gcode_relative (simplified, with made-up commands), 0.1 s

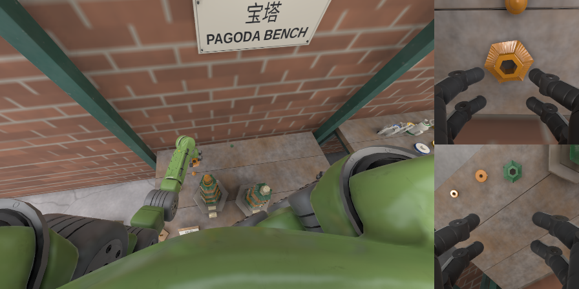R 167 -503 318, 0 0 -100, 58 81 0, 57, tips 18 -37 146, 18 36 147, -18 36 146, -18 -36 147. L 503 87 74, 14 -2 -99, 4 100 -2, 48, tips 19 32 147, 18 -32 147, -18 -32 147, -18 32 146. Base. Camera 96 -11 951, 48 -7 -87, -15 -99 0

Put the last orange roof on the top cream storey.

T1 G91 G1 X0.0 Y0.0 Z0.0 A0.0 B0.0 C0.0 S57.4
T2 G91 G1 X-0.2 Y-0.5 Z1.1 A0.1 B1.1 C1.2 S39.1
T2 M100 (thumb) 0.0 -2.6 0.1
T2 M100 (index) 0.0 2.2 0.1
T2 M100 (middle) 0.0 2.2 0.1
T2 M100 (ring) 0.0 -1.7 0.0
